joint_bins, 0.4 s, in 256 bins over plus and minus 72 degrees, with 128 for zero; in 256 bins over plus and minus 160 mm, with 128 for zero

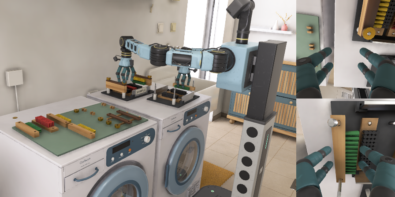R joints 76 43 -81 104 -100 92 147, 462 -150 923, 0 0 -100, -7 100 0, 57, tips 19 -36 131, 19 36 131, -19 37 131, -19 -36 131. L joints 90 31 -83 53 -94 96 -64, 615 266 997, 0 0 -100, 8 -100 0, 56, tips 18 36 131, 19 -36 131, -19 -36 131, -19 36 131. Torso joints 699. Base. Camera -485 1518 1420, 57 -77 -30, -79 -61 6

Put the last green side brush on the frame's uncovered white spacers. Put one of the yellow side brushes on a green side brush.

137 120 134 126 137 139 134 132 128 128 128 128 128 128 128 128 128 128 128 128 128 128 128 128 128 128 128 128 128 128 128 128 128 128 128 128 128 128 128 128 128 128 128 128
